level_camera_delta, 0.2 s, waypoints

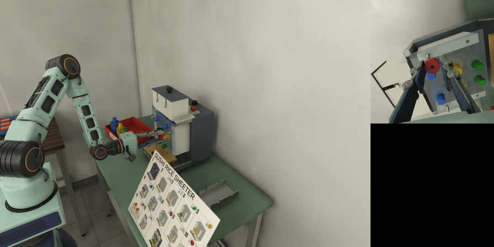R -128 605 984, 83 8 55, -10 100 1, 30. Base. Camera 841, 0 48 88, 100 0 0

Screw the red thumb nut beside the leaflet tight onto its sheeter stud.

R508496503500501490493
